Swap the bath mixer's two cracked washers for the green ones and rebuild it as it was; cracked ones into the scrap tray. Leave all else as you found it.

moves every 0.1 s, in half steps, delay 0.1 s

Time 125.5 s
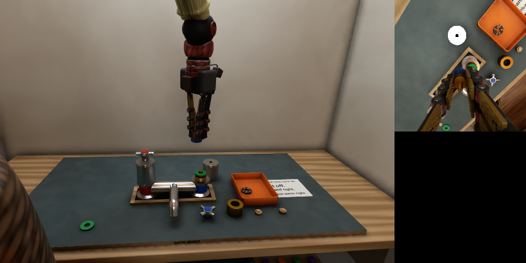C521 R504562411500600501573500432021e470418347

R512520468
hold
hold
hold
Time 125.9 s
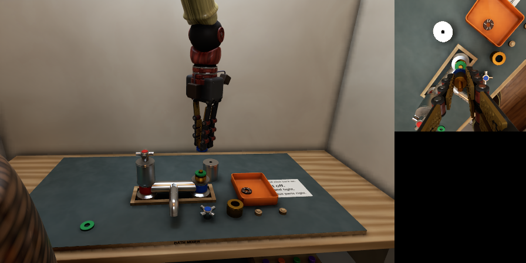C521 R507565406500600500571500430021e473417344

hold
hold
R499516496
R498536497
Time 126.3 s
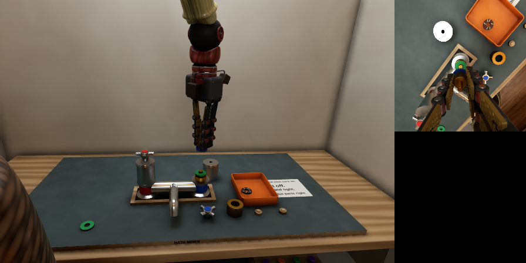C521 R506565406500600501571500430021e473417344

R498552497
R497548499
R498544497500500500500
R497538495
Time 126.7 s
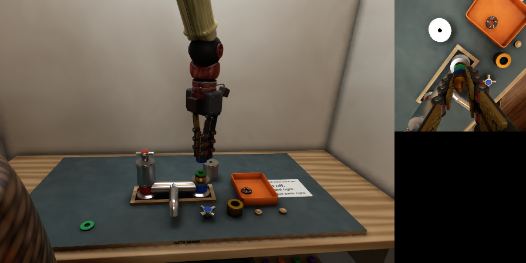C521 R507576406500600500571500430021e475423347

R498530497
R497522499
R497516499
R496514498
